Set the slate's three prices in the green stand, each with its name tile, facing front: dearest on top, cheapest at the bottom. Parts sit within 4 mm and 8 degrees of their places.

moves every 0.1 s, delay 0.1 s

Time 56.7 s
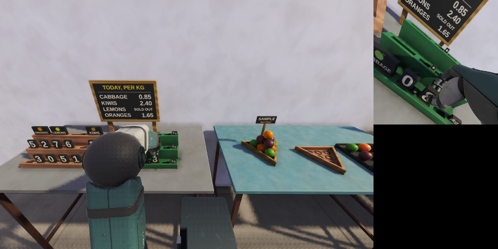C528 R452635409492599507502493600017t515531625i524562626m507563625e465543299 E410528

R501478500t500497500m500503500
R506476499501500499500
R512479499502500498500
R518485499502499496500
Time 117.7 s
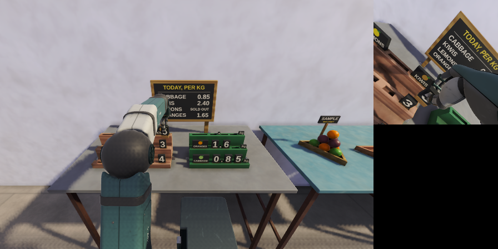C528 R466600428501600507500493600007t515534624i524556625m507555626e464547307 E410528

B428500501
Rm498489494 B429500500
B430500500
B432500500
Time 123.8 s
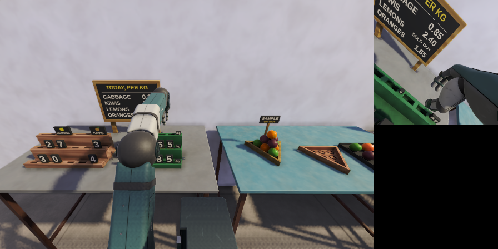C528 R464596443500599511500489599032t515523625i524570625m506570626e467555320 E410528

R500500500 B540500499
B547500498
B554500498
B559500498
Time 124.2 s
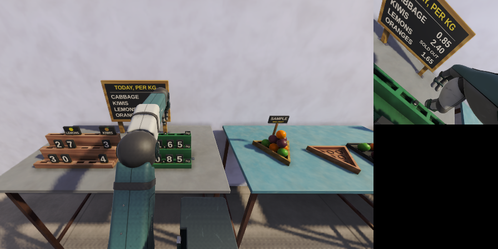C528 R464596443500599511500489599032t515523625i524570625m506570626e468555320 E410528

B563500499
B566500499
B568500498
B569500498
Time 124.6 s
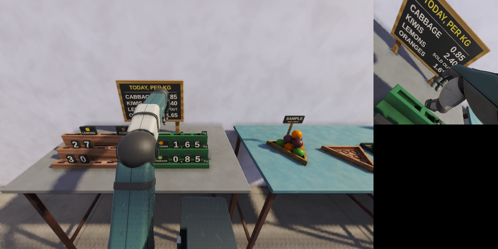C528 R464596443500599511500489599032t515523625i524570625m506570626e468555320 E410528

B568500498
B566500498
B563500498
B558500499
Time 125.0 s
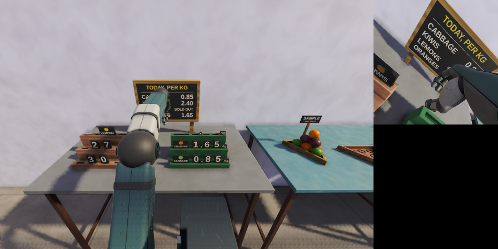C528 R464596443500599511500489599032t515523625i524570625m506570626e468555320 E410528

B552500499
B545500499
B538500499
B529500499
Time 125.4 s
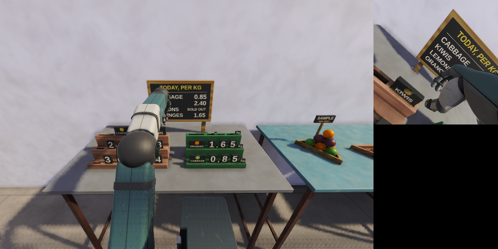C528 R464596443500599511500489599032t515523625i524570625m506570626e468555320 E410528

B520500499
B511500500
hold
hold
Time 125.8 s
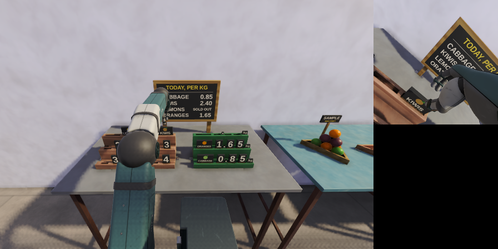C528 R464596443500599511500489599032t515523625i524570625m506570626e468555320 E410528

hold
hold
R499513500500499499500t500507500i500496500m500495500
R499526500500498499500m500494500
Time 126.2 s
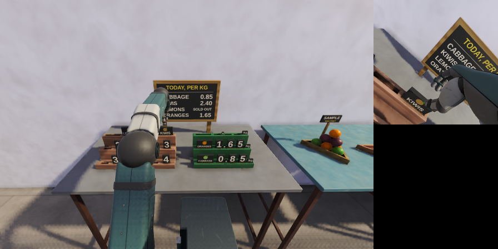C528 R464596443500599511500489599032t515523625i524570625m506570626e468555320 E410528

R498528501t500507500i500495500m500494500
R498523501t500505500i500495500m500494500
R499517500t500505500i500495500m500494500
R500511500t500505500i500495500m500494500
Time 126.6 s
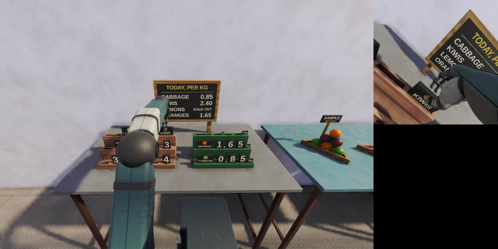C528 R464607443501599511498489599018t515531625i524565625m506564626e468555321 E410528

Rt500505500i500495500m500494500
Rt500506499i500495500m500494499
R500501500t500500499i500495500m500499499
Rt500503499i500499500m500497499
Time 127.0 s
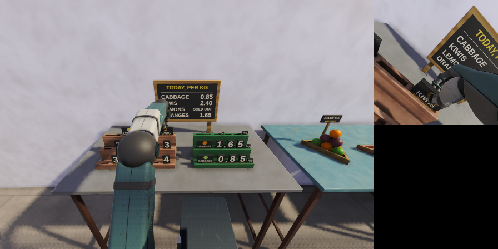C528 R464609443501599511498489599009t515535625i524559626m507558626e468555321 E410528

Rt501509497i499498499m499495498
R500500500t501516495i498496498m499493497
Rt502519494i498493497m499491496
hold
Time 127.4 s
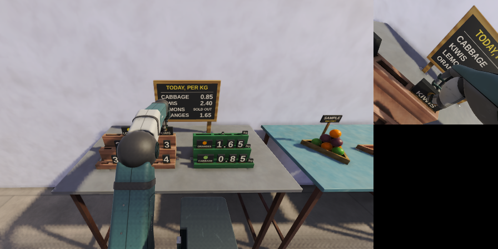C528 R464610443501599511498489599008t515535624i524558625m506557626e468555321 E410528

hold
Rt502516494
hold
R501500500500500500500
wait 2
R501490500
R501479500
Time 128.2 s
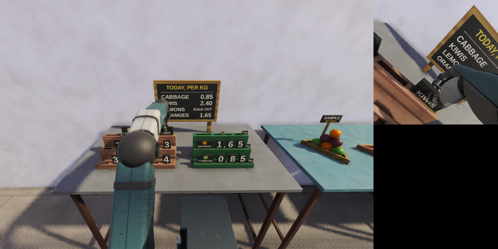C528 R464610443501599510498490599007t515536624i523558625m506558626e468555321 E410528

R502470500
R506466501499500499500
R517464501499500497500
R527465501499500496500
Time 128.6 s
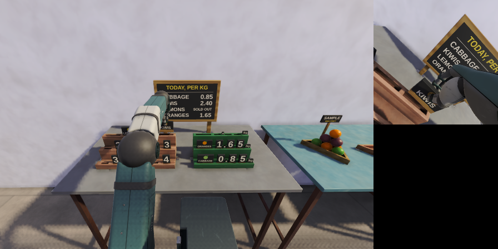C528 R465598443502599510498490599007t515536624i523558625m506557626e468556321 E410528

R534474501498500496500
R535486502498500495500
R530494502499500496500
R522497500500500497500
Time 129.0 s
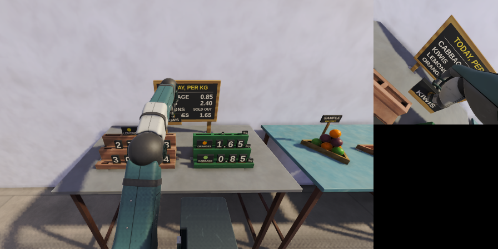C528 R478587444508599508498493600007t515536624i523558625m506557626e472560326 E410528

R512499500
hold
Rt501516495
hold
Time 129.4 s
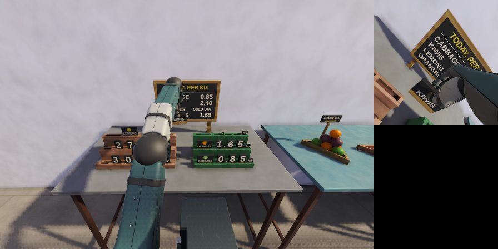C528 R484586444511599507498493600007t515536624i523558625m506557626e474561327 E410528

B499500500
B491500500
B477500501
B462500502
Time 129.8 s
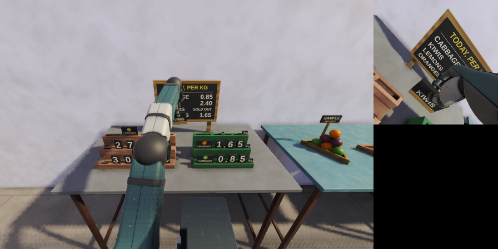C528 R485586444511599507498493600007t515536625i523558625m506557626e475561327 E410528

B451500503
B446500503
B448500504
B454500503
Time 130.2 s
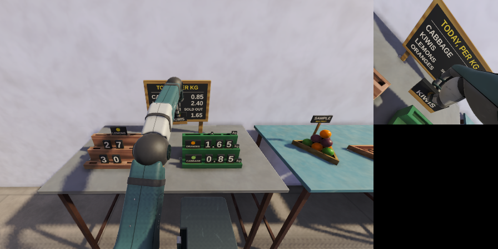C528 R485586444511599508498493600007t515536625i523558625m506557626e474561327 E410528

B466500502
B481500501
hold
hold
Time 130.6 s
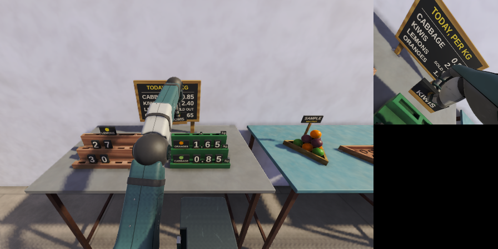C528 R484586444510599507498493600007t515536625i523558625m506557626e473561327 E410528

hold
Rt500516494
hold
hold
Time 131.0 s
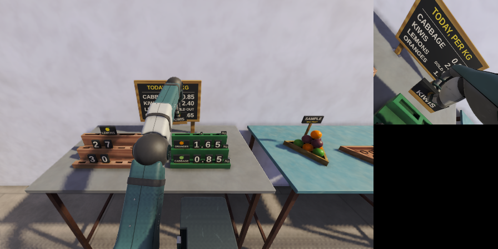C528 R484586444511599508498493600007t515536625i523558625m506557626e474561327 E410528

R505509499500500499500
R511520498500500498500
R511528497
R508530498500499498500
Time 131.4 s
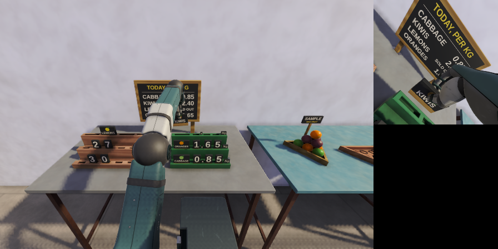C528 R487590444512599507497493600007t515536624i523558625m506557626e475560325 E410528

R504527499
R501521499
R500515499
R500511500
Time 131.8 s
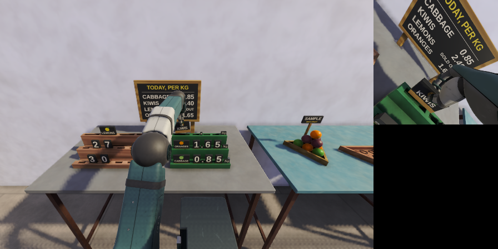C528 R489602443514599507497493600007t515536624i523558625m506557626e475558323 E410528

R500508500
R499504500
R496502500499500501500
R495502500
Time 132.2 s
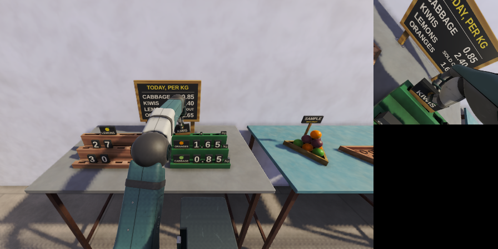C528 R489606443514599508496493600007t515536624i523558625m506557626e475558323 E410528

R496503500
R499504500
R504507500
R507510500500500499500
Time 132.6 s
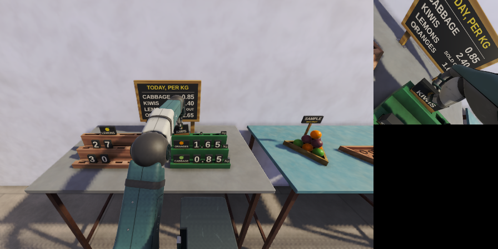C528 R487607444513599507497494600007t515536624i523558625m506557626e475558323 E410528

R505506500
hold
hold
Rt500508498i500496499m500495498
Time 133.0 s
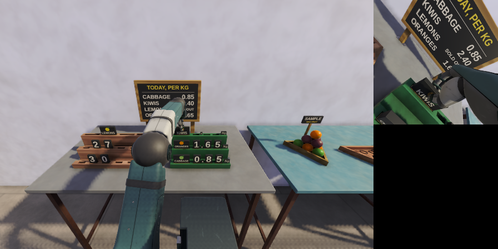C528 R489610444514599507497493600007t515536624i523558625m506558626e475558324 E410528

R502499500t500499500i500499500m500499500
Rt500498500i500502500m500502500
R501499500t500496500i500504500m500504500
R500496500t500491499i500511500m500512499
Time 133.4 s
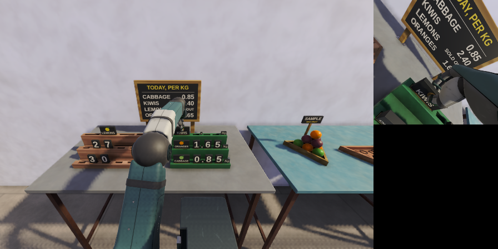C528 R489609444514599507497494600010t515534625i524559625m506559626e475558324 E410528

R500491500t500489499i500512500m500512499
R500484499t500492500i500507500m500508499
R499479498
R492477494501501501500
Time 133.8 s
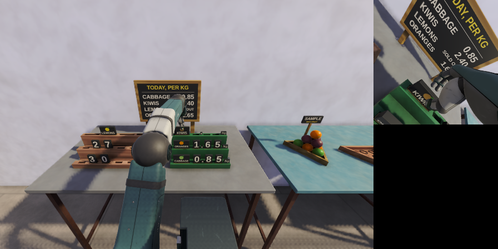C528 R489604443514599507497494600032t515524624i524570625m506570625e475558323 E410528

R483480488501501503500
R473487481501501504500
R466496476501500505500
R464505474501500505500
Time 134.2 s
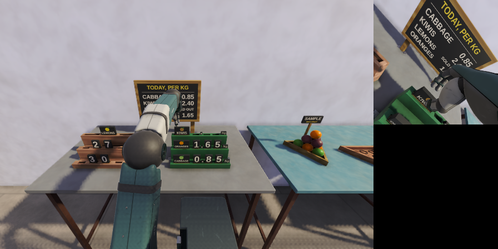C528 R481597437509599509498492600032t515523625i524570625m506570625e473553318 E410528

R465512475501500505500
R470518479501501505500
R476521484500501504500
R484520490500500503500
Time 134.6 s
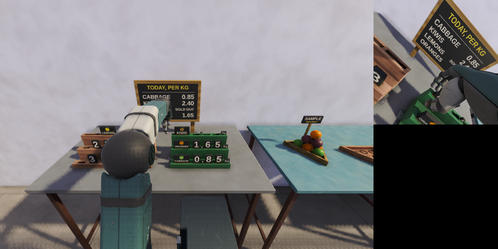C528 R467603427502599510499490599032t515523625i524570625m506570625e469546306 E410528

R492517495
R496510498
R498503500
hold
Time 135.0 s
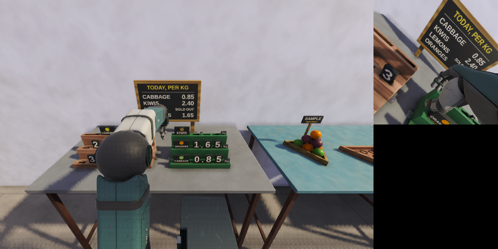C528 R464609425500599510499490599032t515523625i524570625m506570625e468545304 E410528

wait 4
R499500500
hold
hold
hold
B502500500
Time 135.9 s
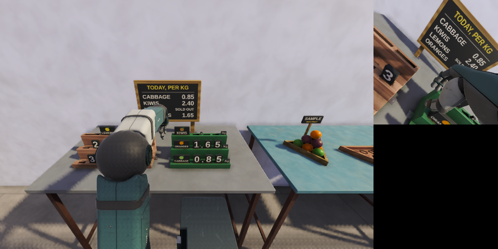C528 R463609425500599510499490599032t515523625i524570625m506570625e468545304 E410528

B509500500
B518500500
B528500500
B537500500
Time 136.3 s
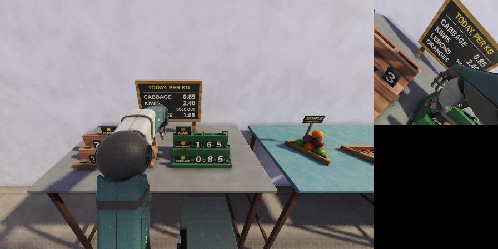C528 R463609425500599510499490599032t515523625i524570625m506570625e467545304 E410528

B545500500
B552500500
B558500500
B562500499
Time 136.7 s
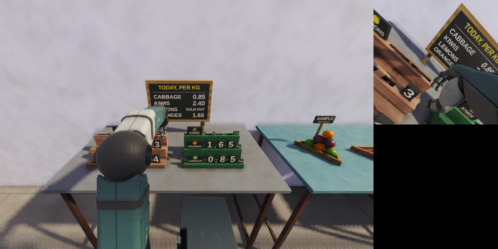C528 R463609425500599510499490599032t515523625i524570625m506570625e467545304 E410528

B565500499
B568500500
B569500500
B568500500
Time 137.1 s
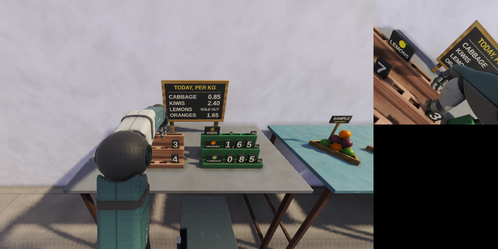C528 R463609425500599510499490599032t515523625i524570625m506570625e467545304 E410528

B565500500
B561500500
B557500500
B551500500
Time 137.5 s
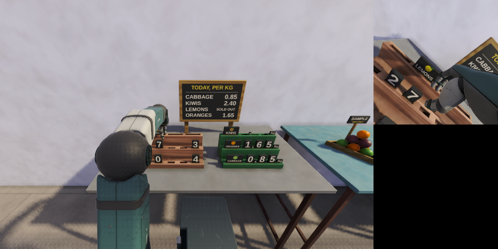C528 R463609425500599510499490599032t515523625i524570625m506570625e468545304 E410528

B544500500
B536500500
B527500500
B517500500
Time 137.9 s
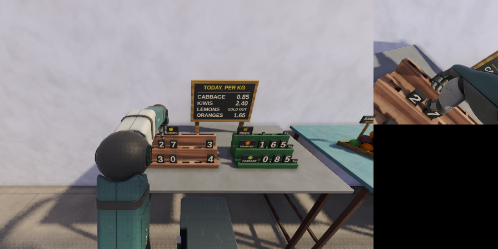C528 R463609425500599510499490599032t515523625i524570625m506570625e468545304 E410528

B508500500
hold
hold
hold
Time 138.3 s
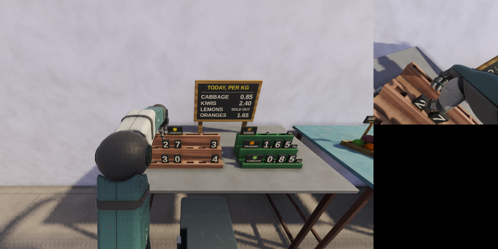C528 R463609425500599510499490599032t515523625i524570625m506570625e468545304 E410528

hold
R503513502t500507500i500495500m500495500
R507525503500500499500
R506528503t500506500i500495500m500495500
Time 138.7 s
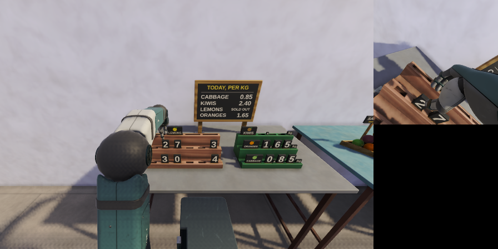C528 R464611426500599510499490599030t515524625i524569625m506570625e468546305 E410528

R503524503t500505500i500495500m500495500
R502517502t500504500i500495500m500495500
R501511501t500505500i500495500m500495500
Rt500505500i500495500m500495500
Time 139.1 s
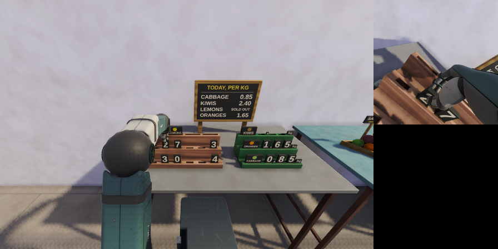C528 R465622427501599510499490599016t515532625i524562625m506563625e468547308 E410528

R500501500t500505500i500495500m500495500
Rt500501500m500495500
Rt500505498i499498499m500499499
Rt501511496i499496498m500497498
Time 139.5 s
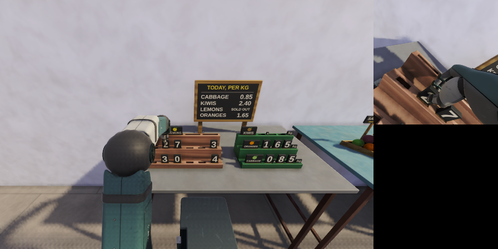C528 R466623427501599510499490599009t515534625i524558626m506558626e468548309 E410528

Rt502517494i499494498m499495497
Rt502517494i499492497m499493496
hold
Rm500493497
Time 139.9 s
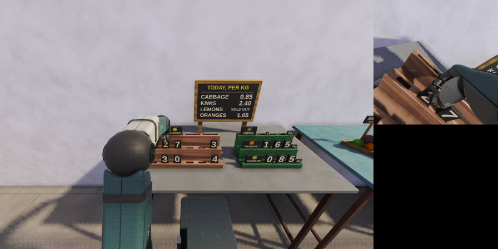C528 R466623427501599510499490599007t515536624i524558626m506558625e468548309 E410528

hold
hold
hold
hold
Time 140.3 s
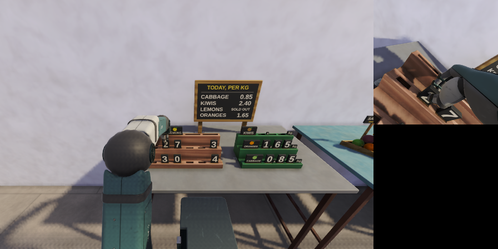C528 R466623427501599510499490599007t515536624i524558625m507558625e468548309 E410528

R501500500
hold
hold
hold
R500490500
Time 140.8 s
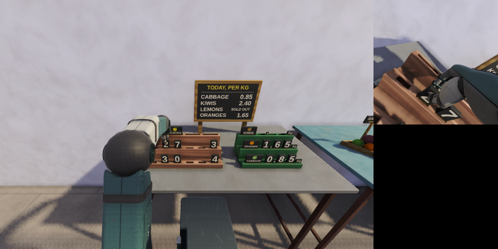C528 R466623427501599510499490599007t515536624i524558625m507558625e468548309 E410528

R500479500
R500471500
R500467501500500500500
R500461504
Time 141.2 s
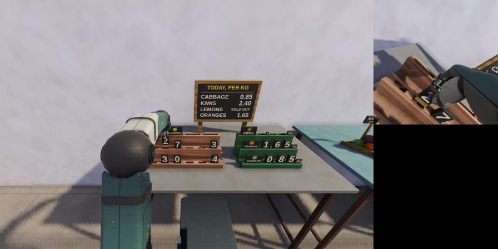C528 R466615427501599510499490599007t515536624i524558625m507558625e468547307 E410528

R500456508499500500500
R500457514498500500500
R500460519
R501469525499500500500
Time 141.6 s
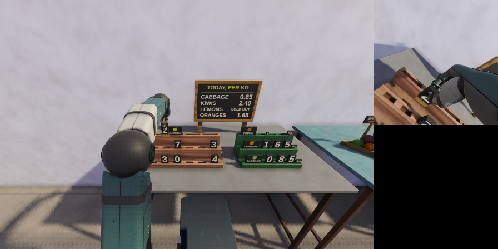C528 R466597431501600509499491600007t515536624i524558625m507558625e468548309 E410528

R501478528499500500500
R500489526
R500496519500500500500
R500498509
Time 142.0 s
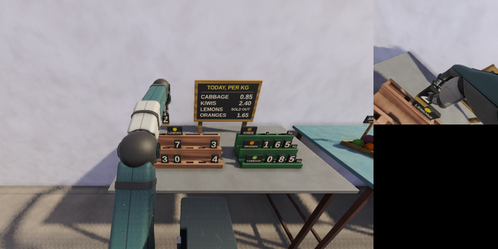C528 R466587441501600507499493600007t515536624i524558625m507558625e468557322 E410528

hold
hold
R500500500
hold
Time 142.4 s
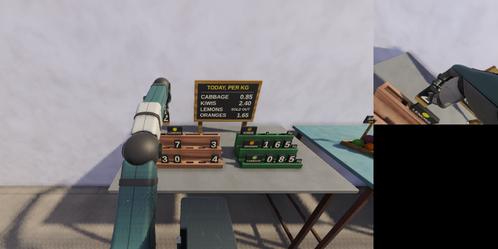C528 R466587444501600507499493600007t515536624i524558625m507558625e468559326 E410528

B496500500
B490500500
B482500500
B475500500
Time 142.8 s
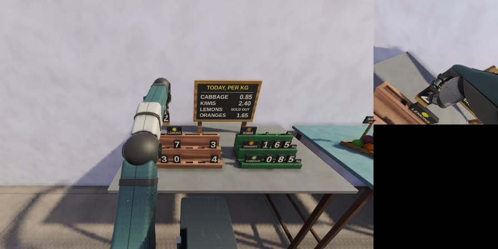C528 R466587444501600507499493600007t515536624i524558625m507558625e469560326 E410528

B468500500
B462500500
B456500500
B451500500
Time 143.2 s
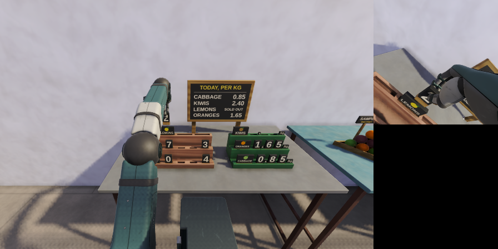C528 R466587444501600507499493600007t515536624i524558625m507558625e469559326 E410528

B445500500
B441500500
B437500500
B434500501
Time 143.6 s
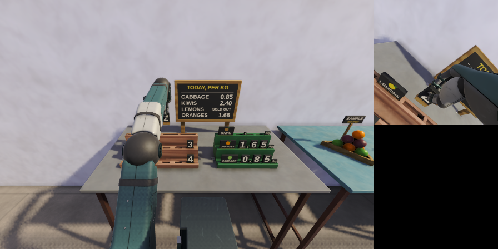C528 R466587444501600507499493600007t515536624i524558625m507558625e468559326 E410528

B431500501
B430500500
B429500500
B429500500
